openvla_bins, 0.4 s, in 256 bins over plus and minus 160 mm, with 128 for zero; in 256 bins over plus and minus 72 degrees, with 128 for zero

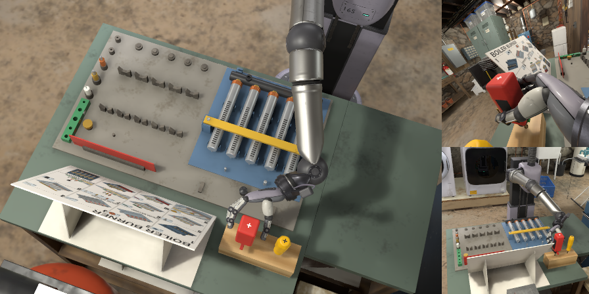R 60 187 1190, -32 95 -3, -94 -32 11, 65, tips 13 0 105, 18 78 106, 4 78 105, -11 78 102. Base. Camera 1344, 3 -39 -92

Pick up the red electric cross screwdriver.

128 128 128 128 128 128 172 128 131 128 128 124 128 128 123 128 128 122 128 128 128 128
